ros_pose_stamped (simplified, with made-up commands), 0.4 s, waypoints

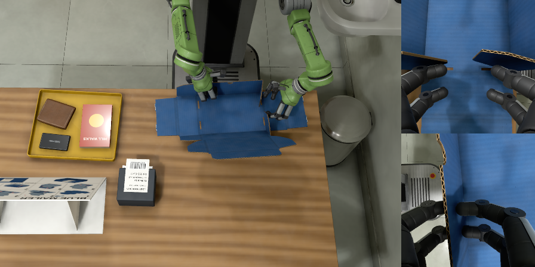R 419 -70 850, 0 36 -93, 100 0 0, 0, tips 19 -22 130, 18 -6 124, -18 -1 128, -18 -17 129. L 475 138 859, 4 -50 -86, -100 -6 -2, 55, tips 18 37 138, 18 -35 135, -18 -36 138, -18 34 136. Base. Camera 1250 -186 2399, -40 4 -92, 1 100 4
right_pose: {position: {x: 0.4191, y: -0.0704, z: 0.8501}, orientation: {x: -0.695, y: -0.695, z: -0.131, w: 0.129}}
right_gripper: {position: 0.0003}
right_thumb: {thumb_x: 0.0190, thumb_y: -0.0223, thumb_z: 0.1304}
right_index: {index_x: 0.0184, index_y: -0.0060, index_z: 0.1240}
right_middle: {middle_x: -0.0184, middle_y: -0.0013, middle_z: 0.1282}
right_ring: {ring_x: -0.0184, ring_y: -0.0170, ring_z: 0.1292}
left_pose: {position: {x: 0.4751, y: 0.1377, z: 0.8588}, orientation: {x: 0.702, y: -0.663, z: 0.195, w: 0.173}}
left_gripper: {position: 0.0551}
left_thumb: {thumb_x: 0.0179, thumb_y: 0.0366, thumb_z: 0.1379}
left_index: {index_x: 0.0184, index_y: -0.0346, index_z: 0.1353}
left_middle: {middle_x: -0.0184, middle_y: -0.0359, middle_z: 0.1380}
left_ring: {ring_x: -0.0184, ring_y: 0.0345, ring_z: 0.1360}
base: {forward: 0.0000, left: 0.0000, turn_left: 0.000}

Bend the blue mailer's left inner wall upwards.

right_pose: {position: {x: 0.4192, y: -0.0700, z: 0.8493}, orientation: {x: -0.696, y: -0.695, z: -0.130, w: 0.129}}
right_gripper: {position: 0.0000}
right_thumb: {thumb_x: 0.0189, thumb_y: -0.0180, thumb_z: 0.1291}
right_index: {index_x: 0.0184, index_y: -0.0152, index_z: 0.1171}
right_middle: {middle_x: -0.0179, middle_y: -0.0154, middle_z: 0.1167}
right_ring: {ring_x: -0.0184, ring_y: 0.0031, ring_z: 0.1171}
left_pose: {position: {x: 0.4684, y: 0.2112, z: 0.8708}, orientation: {x: 0.518, y: -0.815, z: 0.227, w: 0.123}}
left_gripper: {position: 0.0393}
left_thumb: {thumb_x: 0.0180, thumb_y: 0.0281, thumb_z: 0.1355}
left_index: {index_x: 0.0184, index_y: -0.0243, index_z: 0.1291}
left_middle: {middle_x: -0.0184, middle_y: -0.0247, middle_z: 0.1302}
left_ring: {ring_x: -0.0184, ring_y: 0.0242, ring_z: 0.1288}
base: {forward: -0.0001, left: 0.0000, turn_left: 0.000}
